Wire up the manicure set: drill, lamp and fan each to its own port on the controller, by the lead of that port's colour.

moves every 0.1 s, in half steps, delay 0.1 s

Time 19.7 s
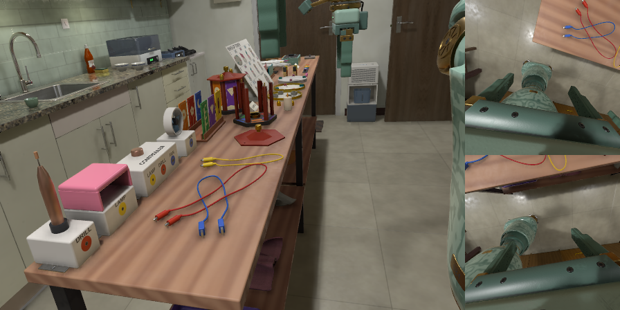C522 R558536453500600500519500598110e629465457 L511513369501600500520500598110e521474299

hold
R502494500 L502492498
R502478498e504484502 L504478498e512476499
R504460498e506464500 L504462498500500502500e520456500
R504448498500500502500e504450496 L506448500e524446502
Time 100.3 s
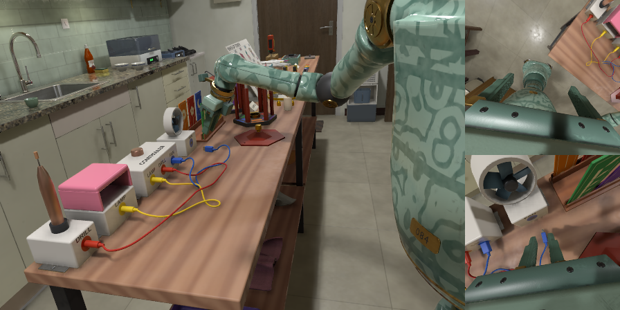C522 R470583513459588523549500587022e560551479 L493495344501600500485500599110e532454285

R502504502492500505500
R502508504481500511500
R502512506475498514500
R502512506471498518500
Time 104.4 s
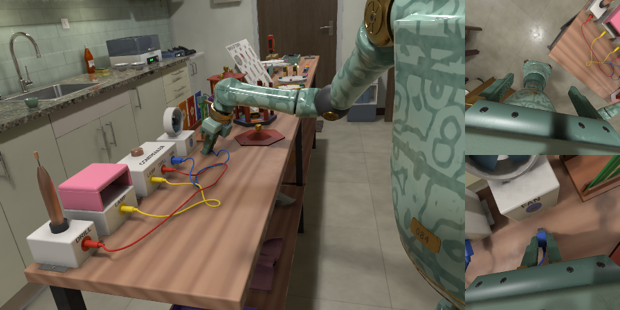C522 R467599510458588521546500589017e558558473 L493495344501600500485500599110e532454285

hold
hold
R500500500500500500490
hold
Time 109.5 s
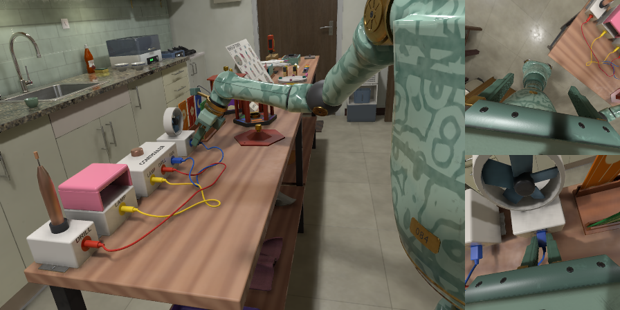C522 R458593515445582513525502597017e553555474 L493495344501600500485500599110e532454285

hold
hold
R502498500
R504488498
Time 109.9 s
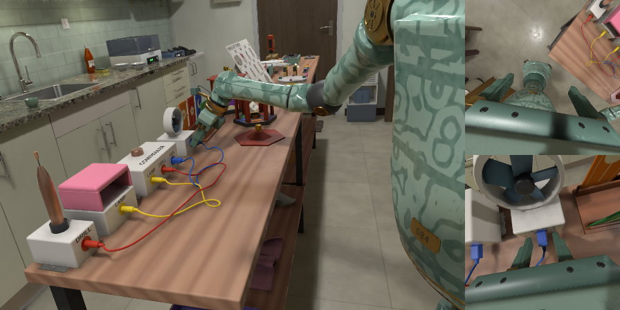C522 R459593515445582513525502597041e553555474 L493495344501600500485500599110e532454285

R510474497
R521456494500500498500
R531444492498500496500
R545436487499500492500
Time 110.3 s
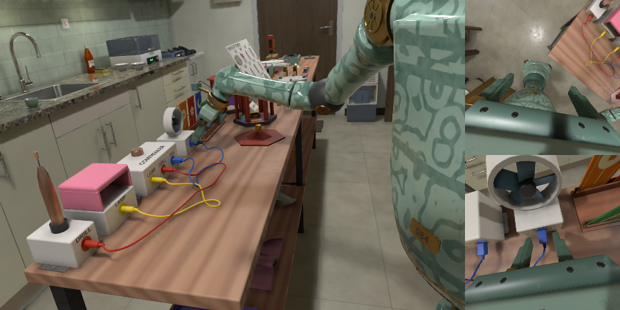C522 R461588514445582513525501597041e555554476 L493495344501600500485500599110e532454285

R555434484499500490500
R557440484497500488500
R553446486497500488500
R541460489
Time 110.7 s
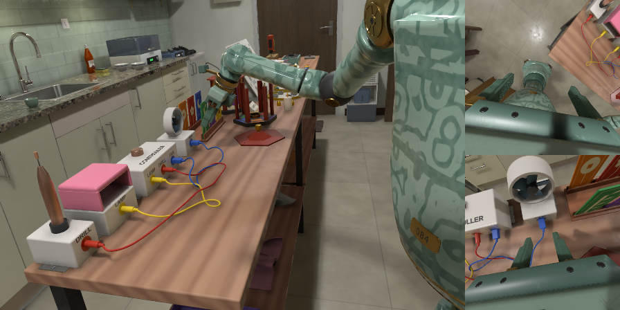C522 R471575512450586513526501597041e563550480 L493495344501600500485500599110e532454285

R527472494500498494500
R514486497
R506494498
hold
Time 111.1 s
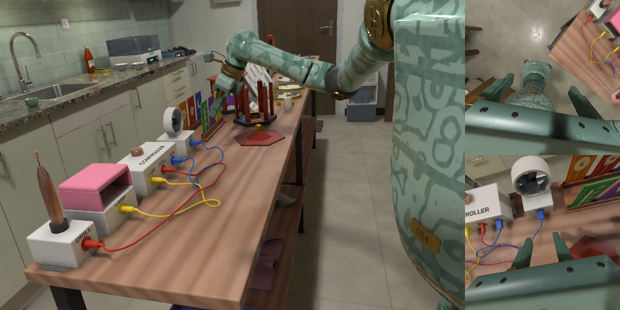C522 R477569510454588512525499597041e566547482 L493495344501600500485500599110e532454285

hold
hold
hold
hold
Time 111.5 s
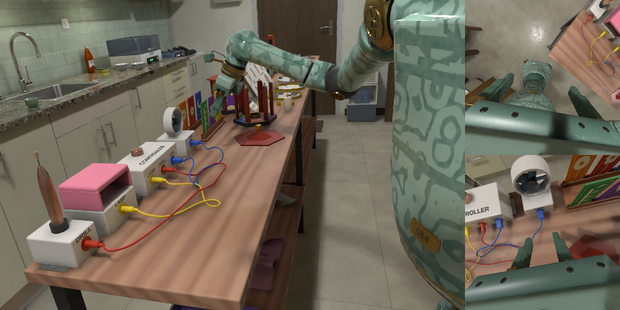C522 R478569510454588512525500597041e566547482 L493495344501600500485500599110e532454285

hold
hold
hold
hold
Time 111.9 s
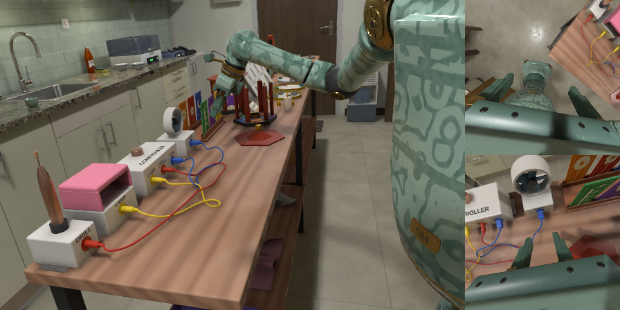C522 R478569510454588512525500597041e566547482 L493495344501600500485500599110e532454285

done
